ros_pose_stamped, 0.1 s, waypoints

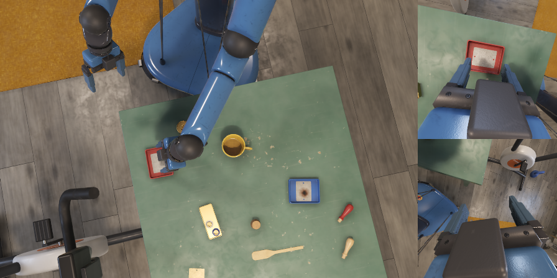R 425 -150 168, 47 8 -88, 78 -50 37, 94. L 588 81 59, 22 -37 -90, -86 -52 0, 70. Base. Camera 617 261 1386, -10 -5 -99, -34 94 -1
right_pose: {position: {x: 0.4254, y: -0.1499, z: 0.1679}, orientation: {x: 0.836, y: 0.491, z: 0.229, w: 0.085}}
right_gripper: {position: 0.0940}
left_pose: {position: {x: 0.5884, y: 0.0811, z: 0.0590}, orientation: {x: 0.849, y: -0.480, z: 0.193, w: 0.110}}
left_gripper: {position: 0.0703}
base: {forward: 0.0000, left: 0.0000, turn_left: 0.000}

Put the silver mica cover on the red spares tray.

right_pose: {position: {x: 0.4246, y: -0.1497, z: 0.1683}, orientation: {x: 0.835, y: 0.491, z: 0.232, w: 0.087}}
left_pose: {position: {x: 0.5640, y: 0.0876, z: 0.0854}, orientation: {x: 0.849, y: -0.480, z: 0.192, w: 0.111}}
base: {forward: -0.0001, left: -0.0001, turn_left: 0.000}
